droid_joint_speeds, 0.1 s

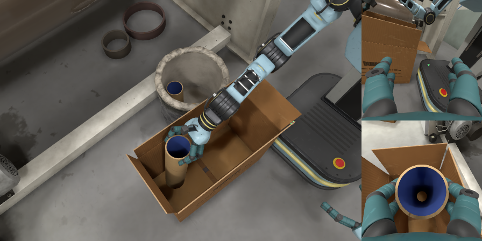R joints 21 15 -10 93 2 -67 112, 639 -281 509, 71 -12 -69, -17 -98 0, 71, tips 19 -43 131, 19 44 131, -19 45 131, -19 -44 131. L joints 7 38 -20 78 118 -97 -2, 344 165 469, -31 -94 -16, -93 26 25, 112, tips 19 66 131, 19 -66 131, -19 -66 131, -19 66 131. Torso joints 334. Camera 791 -46 1356, -24 -33 -91, -76 65 -4

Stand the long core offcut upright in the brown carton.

[0.24, -0.24, -0.03, -1.01, -0.30, 0.54, 0.27, 0.50, 0.000, 0.000, 0.000, 0.000, 0.000, 0.000, 0.000, 0.000, 0.000, 0.000, 0.000, 0.000, 0.00, 0.00, 0.00, 0.00, 0.00, 0.00, 0.00, 0.00, 0.000, 0.000, 0.000, 0.000, 0.000, 0.000, 0.000, 0.000, 0.000, 0.000, 0.000, 0.000, 0.000]
